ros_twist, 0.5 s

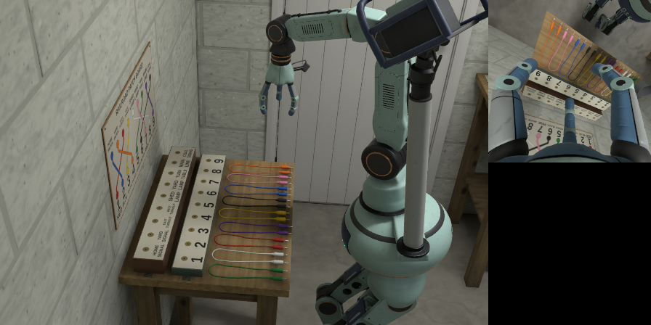R 303 -166 316, 0 0 -100, 0 100 0, 90, tips 0 -63 151, 41 24 152, -41 24 152. Base. Camera 269 1469 1239, 7 -82 -57, -100 -9 2

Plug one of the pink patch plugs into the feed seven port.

twist: {linear: {x: 0.000, y: 0.000, z: 0.000}, angular: {x: 0.00, y: 0.00, z: 0.00}}
gripper: {position: 0.034}
thumb: {thumb_x: 0.000, thumb_y: 0.034, thumb_z: -0.007}
index: {index_x: -0.035, index_y: -0.022, index_z: -0.009}
middle: {middle_x: 0.035, middle_y: -0.022, middle_z: -0.009}
cmd_vel: {linear: {x: 0.000, y: 0.000}, angular: {z: 0.000}}
